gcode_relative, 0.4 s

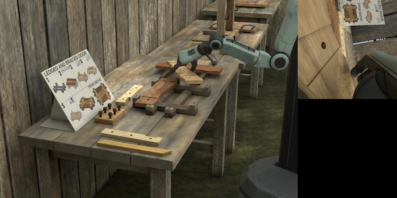R 424 -483 108, -29 -56 -78, 84 -53 7, 59, tips 20 5 149, 20 112 151, 8 54 76, -14 51 67. Base. Camera 2256 1099 870, -66 -66 -36, -71 71 -1

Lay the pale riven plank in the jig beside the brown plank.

G91 G1 X81.9 Y42.3 Z-0.5 A-0.9 B-0.7 C-13.7 S43.7
